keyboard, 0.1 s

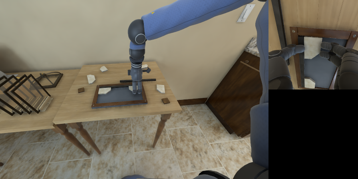R 9 458 505, -2 100 7, 11 7 -99, 45, tips 0 -36 160, 15 31 160, -15 31 160. Base. Head -6 43. Camera 484, 0 68 73, 100 0 0

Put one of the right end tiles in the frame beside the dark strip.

> x15
